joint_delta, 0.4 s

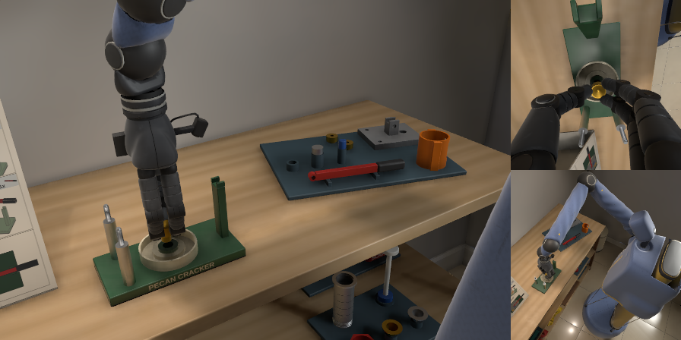R joints 126 -12 -111 101 -55 29 34, 549 316 77, 0 0 -100, -99 15 0, 13, tips 0 -17 175, 15 19 177, -15 18 177. Torso joints 570. Camera -75 464 481, 79 -40 -46, -47 -88 -4

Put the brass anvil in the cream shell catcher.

R500502500502500500499487t500521490i500481492m500482493
